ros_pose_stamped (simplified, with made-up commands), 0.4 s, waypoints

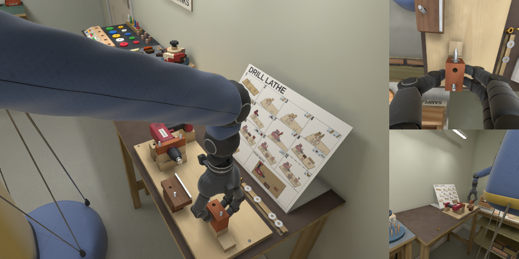R 532 -757 104, 1 -1 -100, 100 -6 1, 31, tips 0 -27 175, 15 27 178, -15 27 178. Base. Camera 244 -1098 749, 41 66 -63, 85 -53 0
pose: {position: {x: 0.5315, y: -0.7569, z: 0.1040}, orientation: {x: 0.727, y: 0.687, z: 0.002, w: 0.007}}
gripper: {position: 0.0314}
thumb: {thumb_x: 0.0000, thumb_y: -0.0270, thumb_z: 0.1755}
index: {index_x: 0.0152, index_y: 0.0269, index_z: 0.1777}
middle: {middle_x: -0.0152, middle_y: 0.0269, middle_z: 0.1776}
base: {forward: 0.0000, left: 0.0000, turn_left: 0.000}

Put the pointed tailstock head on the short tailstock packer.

pose: {position: {x: 0.5311, y: -0.7571, z: 0.0985}, orientation: {x: 0.727, y: 0.687, z: 0.003, w: 0.009}}
gripper: {position: 0.0164}
thumb: {thumb_x: 0.0000, thumb_y: -0.0070, thumb_z: 0.1685}
index: {index_x: 0.0152, index_y: 0.0082, index_z: 0.1717}
middle: {middle_x: -0.0152, middle_y: 0.0093, middle_z: 0.1724}
